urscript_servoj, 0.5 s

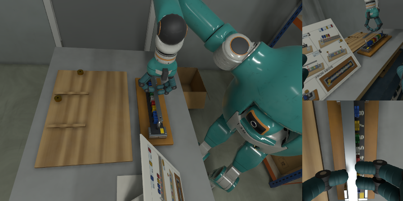R joints 93 113 -49 133 -65 90 86, 345 -335 960, 1 0 -100, -79 61 -1, 8, tips 0 -14 129, 12 11 130, -12 11 131. L joints 47 50 22 123 -63 77 -132, 419 159 1069, 15 -97 -20, -96 -9 -28, 126, tips 0 75 145, 12 -74 147, -12 -74 147. Torso joints 380. Base. Camera 709 -100 1439, -52 -35 -78, -69 70 15
servoj([1.6234, 1.9754, -0.8581, 2.3286, -1.1421, 1.5678, 1.4999]) # right
rq_move(238) # right
set_thumb([0.000, -0.014, 0.129]) # right
set_index([0.012, 0.011, 0.130]) # right
set_middle([-0.012, 0.011, 0.131]) # right
servoj([0.8175, 0.8694, 0.3912, 2.1546, -1.1072, 1.3490, -2.3106]) # left
rq_move(0) # left
set_thumb([0.000, 0.075, 0.145]) # left
set_index([0.012, -0.074, 0.147]) # left
set_middle([-0.012, -0.074, 0.147]) # left
set_torso([0.380])
set_base([0.000, 0.000, 0.0000])

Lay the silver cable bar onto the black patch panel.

servoj([1.6011, 1.9866, -0.8742, 2.3497, -1.1574, 1.5336, 1.5160]) # right
rq_move(255) # right
set_thumb([0.000, -0.010, 0.127]) # right
set_index([0.012, 0.008, 0.128]) # right
set_middle([-0.012, 0.008, 0.129]) # right
set_base([0.000, 0.000, -0.0001])
